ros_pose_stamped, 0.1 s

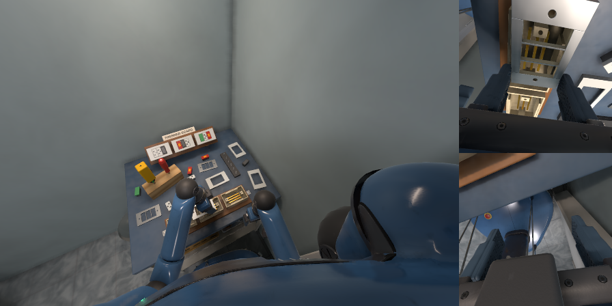R 270 -200 24, 0 0 -100, 0 -100 0, 94. L 381 -8 78, 6 -26 -96, 98 18 1, 63. Base. Camera 103 -22 776, 60 -18 -78, -28 -96 0
right_pose: {position: {x: 0.2702, y: -0.2004, z: 0.0243}, orientation: {x: -1.000, y: 0.000, z: 0.000, w: 0.000}}
right_gripper: {position: 0.0940}
left_pose: {position: {x: 0.3812, y: -0.0077, z: 0.0776}, orientation: {x: 0.635, y: 0.760, z: -0.083, w: 0.107}}
left_gripper: {position: 0.0628}
base: {forward: 0.0000, left: 0.0000, turn_left: 0.000}

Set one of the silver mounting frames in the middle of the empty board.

right_pose: {position: {x: 0.2705, y: -0.2003, z: 0.0241}, orientation: {x: -1.000, y: 0.000, z: 0.000, w: 0.000}}
left_pose: {position: {x: 0.3763, y: -0.0073, z: 0.0754}, orientation: {x: 0.639, y: 0.758, z: -0.085, w: 0.102}}
left_gripper: {position: 0.0529}
base: {forward: 0.0001, left: -0.0001, turn_left: 0.000}
